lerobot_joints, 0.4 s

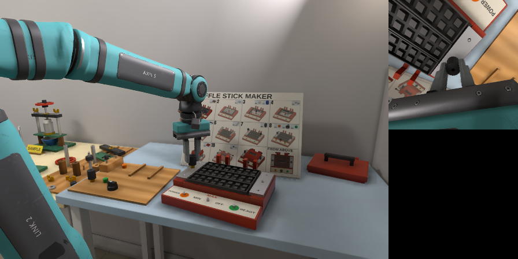R joints 30 -20 125 0 76 -61, 388 -190 89, 0 0 -100, -51 86 0, 24. Camera -349 -310 368, 96 14 -24, 14 -99 -2
{"j1.pos": 30.2, "j2.pos": -20.4, "j3.pos": 124.8, "j4.pos": 0.2, "j5.pos": 75.6, "j6.pos": -61.0, "grip.pos": 22}

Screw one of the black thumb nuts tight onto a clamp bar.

{"j1.pos": 30.1, "j2.pos": -20.6, "j3.pos": 124.9, "j4.pos": 0.2, "j5.pos": 75.5, "j6.pos": -14.9, "grip.pos": 19}
